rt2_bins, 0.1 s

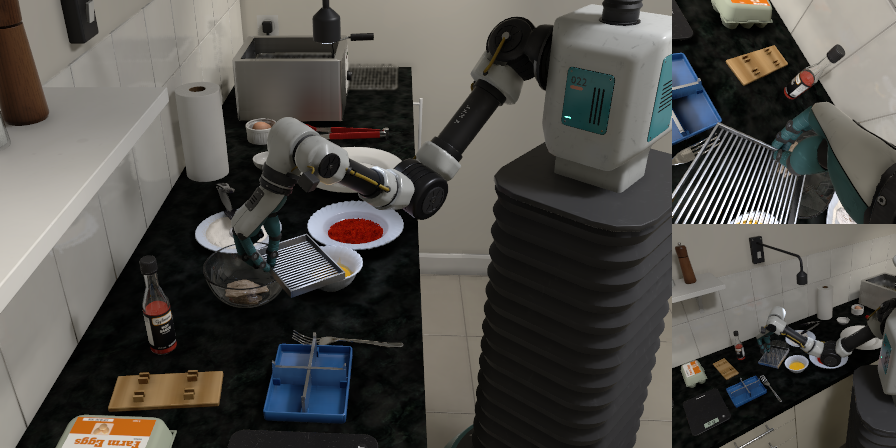R 562 -325 125, -13 9 -99, 92 -36 -16, 0, tips 15 41 124, 24 52 125, 9 53 125, -10 43 56, -22 41 51. Base. Camera 1228 523 818, -61 -61 -50, -70 72 -3

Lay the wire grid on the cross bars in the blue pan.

0 135 139 127 126 127 110 255 128 128 128 128 128 128 128 128 128 128 128 128 128 128 128 128 128 128
